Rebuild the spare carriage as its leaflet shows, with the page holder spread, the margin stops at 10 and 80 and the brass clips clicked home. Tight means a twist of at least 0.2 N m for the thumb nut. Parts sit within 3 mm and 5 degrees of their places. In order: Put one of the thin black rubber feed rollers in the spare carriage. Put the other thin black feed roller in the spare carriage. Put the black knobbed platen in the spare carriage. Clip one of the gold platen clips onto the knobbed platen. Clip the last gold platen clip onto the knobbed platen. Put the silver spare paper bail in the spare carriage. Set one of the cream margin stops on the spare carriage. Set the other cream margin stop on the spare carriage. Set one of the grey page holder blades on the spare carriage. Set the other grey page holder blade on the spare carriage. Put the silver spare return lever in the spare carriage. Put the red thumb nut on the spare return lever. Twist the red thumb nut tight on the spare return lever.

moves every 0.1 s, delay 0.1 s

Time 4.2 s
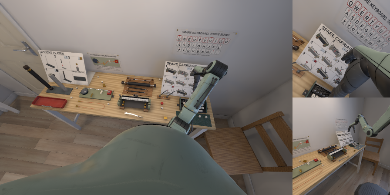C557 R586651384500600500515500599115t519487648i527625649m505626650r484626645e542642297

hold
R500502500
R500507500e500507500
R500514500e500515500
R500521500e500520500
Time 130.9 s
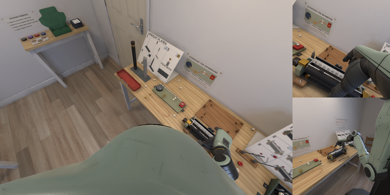C557 R595671293503596528573478565081t520488648i520624649m508552589r487548579e500664247

R502500498500501500500t499501501i500498501
R511503487498505500500t500505501i500494501
R522507475496509501500t500509501i500491501
R530509467495512501500t500511500i500490500
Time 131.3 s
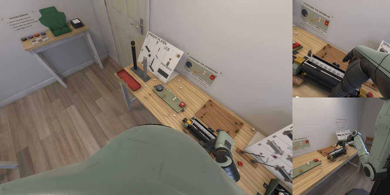C557 R599672289505596526577480561076t520491649i520619650m508552589r487548579e500664247

R533509463494514501500t500511500i500490500
R533509462493514501500t500510500i500490500
R533509462493514501500t500510500i500490500
R534510462494514501500t500511500i500489500
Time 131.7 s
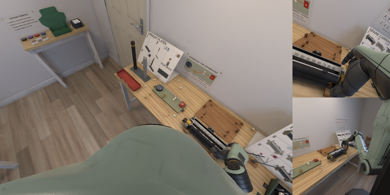C557 R615676270507599516589487543054t520506649i520605650m508552589r487548579e510664247

R534510463494514502500t500511500i500489500
R534509463493514502500t500511500i500489500
R533509463493513502500t500510500i500489500
R530508466494512502500t499509500i500489500
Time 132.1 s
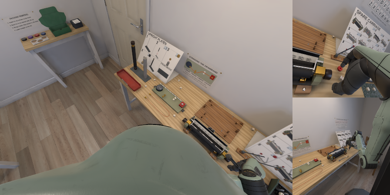C557 R630681253505600506597494525034t520519649i520591650m508552589r487548579e522662245

R525507472495510501500t500509500i501489500
R515504484497506500500t500510500i501490500
R505501495t500510500i500495500
R500499500t500499500i500499500
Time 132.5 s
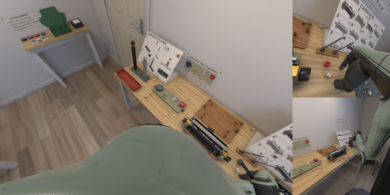C557 R637683245504600502599496516017t519530649i521579650m508552589r487548579e527661244

Rt500503499i500494499m500501499r500500499
Rt500501500i500499500m500501500r500500501
Rt500505500i500499500
Rt500501500i500501500r500500501
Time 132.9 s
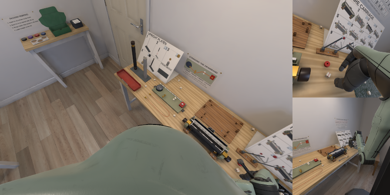C557 R637683245504600501599496516014t520532649i521577650m508553589r487548580e527661244

R499506504499503500500t500506499i501493499m500500499r500501498
R498514510499508500500t500501500i500500501m500500501r500500499
R498518512500510500500t500505499i500496499m500500499r500500499
R498518512500510500500t500499501i499504501m499500501r500500501
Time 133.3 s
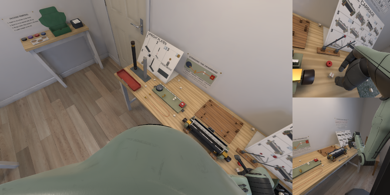C557 R636687248504600500600496508010t520535648i521575650m508553589r487549579e525662245

R498517508500507500500
R499514503
R499509501t500499500
hold
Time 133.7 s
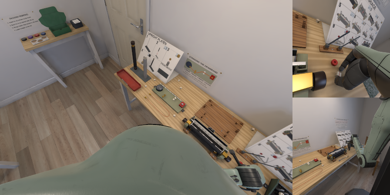C557 R636694251503600500600497500012t519535649i520577651m507553590r487549580e521663247

hold
Rt500504500i501496500
Rt500506500i501493500
hold
Rt500505500i501493500
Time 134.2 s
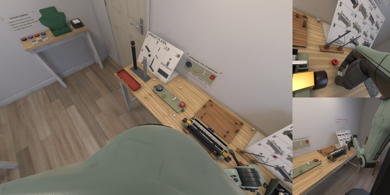C557 R636694251504600500600496500005t520538649i521573651m507553590r487549580e521663247

Rt500505500i501493500
Rt500502499i500496499
Rt501509497i501490496m501500498r500500498
Rt502516494i503484493m501500496r500500496
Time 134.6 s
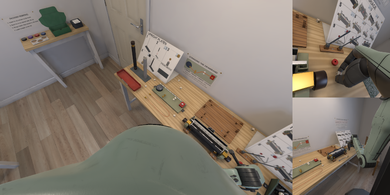C557 R636694251504600500600496500003t519540649i521569651m507553590r487549580e521663247

Rt502520493i503482492
Rt502520493i503481493m500500496r500500496
Rt502519494m500500496r500500497
Rm500500496r500500497
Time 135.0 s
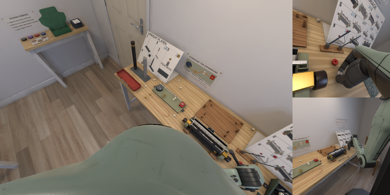C557 R636694251504600500600496500000t519542648i522569650m508553585r487549575e521663247

Rm500500496r500501497
R500495501
R498481504500498500500m500500496r500501497
R496467509500496500500
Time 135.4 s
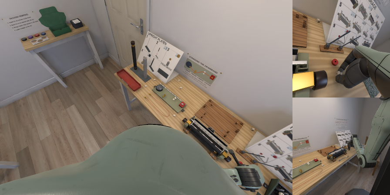C557 R636693251504600500600496500000t519541648i522568650m508553581r487550572e521663247

R493458515500494500500m500500497r500501497
R490457521500491500500m500501497
R487467528500487501500
R484480533500485501500r500501499
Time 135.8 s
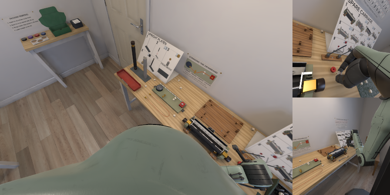C557 R632675259505600500599495512001t519542648i522568650m508554576r487551568e526662248

R482491538500483501500
R480498541500481501500
R479501542501481501500
R480502541501482501500
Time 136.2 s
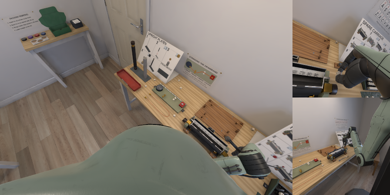C557 R624671276504600500593496538001t519542648i522568650m508554576r487552568e524662250

R482504538501483501500
R485505531501486500500
R492504517501492500500
hold
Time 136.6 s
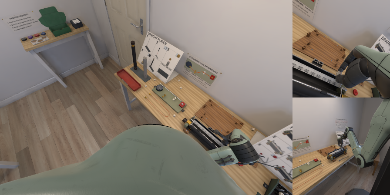C557 R617673290504600501582496557001t519542648i522568650m508554576r487552568e522662251

R500500500
hold
R500502500
R499507501499501500500
